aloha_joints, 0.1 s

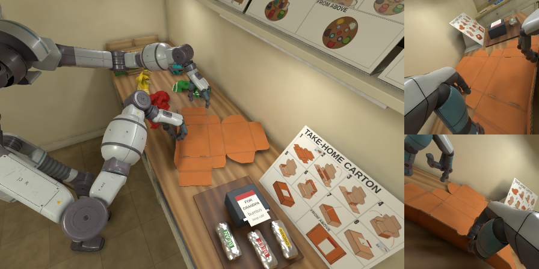R joints 80 27 -68 116 20 -97 73, 686 33 930, 12 0 -99, 99 -5 12, 0, tips 20 48 152, 29 65 153, 7 67 153. L joints 74 45 -39 94 68 -72 -7, 802 251 963, -1 -2 -100, -78 62 0, 56, tips 21 -6 153, 22 -110 154, 9 -54 93. Torso joints 462. Base. Camera 748 -696 1659, 5 71 -70, 100 -6 2
[1.291, 0.791, -0.679, 1.642, 1.181, -1.261, -0.117, 0.47, 0.021, -0.006, 0.153, 0.022, -0.110, 0.154, 0.009, -0.054, 0.093, 1.399, 0.463, -1.184, 2.028, 0.351, -1.693, 1.272, 0.00, 0.020, 0.048, 0.152, 0.029, 0.065, 0.153, 0.007, 0.067, 0.153, 0.462, 0.000, 0.000, 0.000]

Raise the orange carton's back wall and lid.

[1.234, 0.838, -0.666, 1.718, 1.060, -1.233, 0.072, 0.47, 0.022, -0.005, 0.153, 0.022, -0.110, 0.154, 0.008, -0.054, 0.093, 1.394, 0.462, -1.189, 2.017, 0.350, -1.684, 1.269, 0.00, 0.024, 0.070, 0.143, 0.029, 0.051, 0.147, 0.006, 0.060, 0.150, 0.461, 0.000, 0.000, 0.000]
